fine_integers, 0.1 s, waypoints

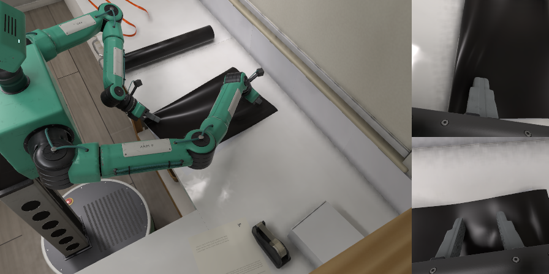R 857 -103 17, 57 8 -82, 16 -99 1, 47. L 440 -3 18, 62 -31 -72, 7 -89 45, 0. Camera 200 -874 1134, 27 51 -82, 87 -49 -1
85650,-10331,1661,-29486,-2333,-9299,4667,43970,-337,1844,25662,3008,8669,0

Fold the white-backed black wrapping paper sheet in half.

85629,-9830,1341,-29555,-2339,-9281,3919,44046,-294,1536,25740,3020,8598,33
